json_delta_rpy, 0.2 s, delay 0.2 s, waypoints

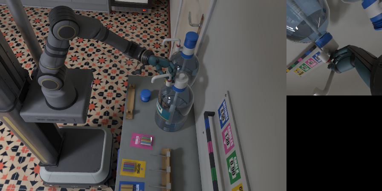R 537 -29 357, 28 -96 8, 96 29 6, 6, tips 13 29 104, 25 47 105, 7 48 105. Base. Camera 407 -597 1010, 3 58 -81, 100 1 5

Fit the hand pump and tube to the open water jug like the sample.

{"arm": {"position": {"x": -0.4, "y": -0.5, "z": 3.0}, "rotation": {"roll": 0.2, "pitch": 1.1, "yaw": -0.5}, "grip": 0.00, "thumb": {"thumb_x": 3.6, "thumb_y": 32.4, "thumb_z": -17.3}, "index": {"index_x": -7.6, "index_y": -15.6, "index_z": -7.1}, "middle": {"middle_x": -2.6, "middle_y": -14.2, "middle_z": -8.1}}, "base": {"forward": 0.1, "left": 1.0, "turn_left": 0.0}}
